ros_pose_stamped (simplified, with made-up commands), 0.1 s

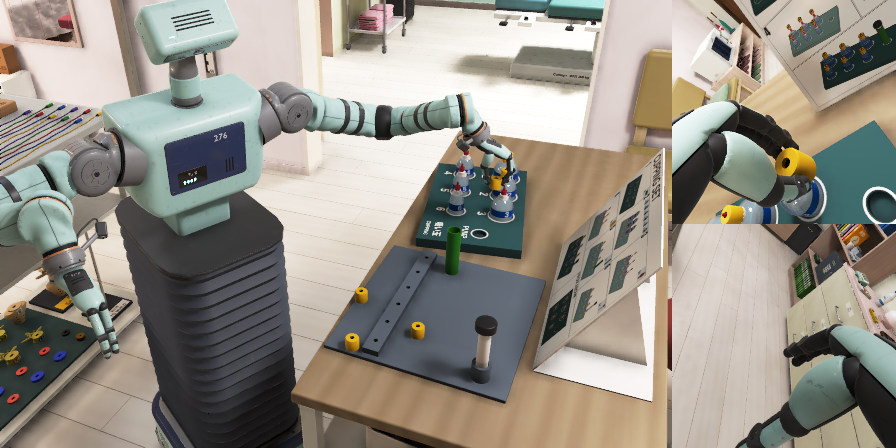R 428 -365 232, 0 0 -100, 100 0 0, 81, tips 13 -10 103, 18 89 104, 3 90 105. L 408 595 170, -1 0 -100, -61 -79 0, 21, tips 13 -23 104, 20 -56 105, 5 -56 105. Base. Camera 1306 -507 925, -69 48 -53, 59 81 -3
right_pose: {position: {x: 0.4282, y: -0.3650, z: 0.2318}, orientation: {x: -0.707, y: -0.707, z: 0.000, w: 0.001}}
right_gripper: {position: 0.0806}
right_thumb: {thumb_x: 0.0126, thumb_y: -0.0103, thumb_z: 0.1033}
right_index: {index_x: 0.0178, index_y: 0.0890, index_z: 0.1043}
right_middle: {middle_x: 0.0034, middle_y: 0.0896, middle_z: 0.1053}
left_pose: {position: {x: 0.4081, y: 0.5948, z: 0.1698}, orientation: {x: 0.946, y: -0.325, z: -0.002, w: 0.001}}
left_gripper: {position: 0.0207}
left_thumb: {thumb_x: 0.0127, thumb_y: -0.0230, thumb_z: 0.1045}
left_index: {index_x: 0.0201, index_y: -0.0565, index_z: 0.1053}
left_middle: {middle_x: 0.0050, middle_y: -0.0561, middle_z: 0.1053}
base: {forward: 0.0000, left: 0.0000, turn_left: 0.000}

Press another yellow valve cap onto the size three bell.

right_pose: {position: {x: 0.4281, y: -0.3650, z: 0.2317}, orientation: {x: -0.707, y: -0.707, z: 0.001, w: 0.002}}
left_pose: {position: {x: 0.3842, y: 0.6338, z: 0.1683}, orientation: {x: 0.955, y: -0.296, z: -0.006, w: 0.000}}
left_gripper: {position: 0.0058}
left_thumb: {thumb_x: 0.0137, thumb_y: -0.0374, thumb_z: 0.1007}
left_index: {index_x: 0.0190, index_y: -0.0487, index_z: 0.1034}
left_middle: {middle_x: 0.0049, middle_y: -0.0493, middle_z: 0.1034}
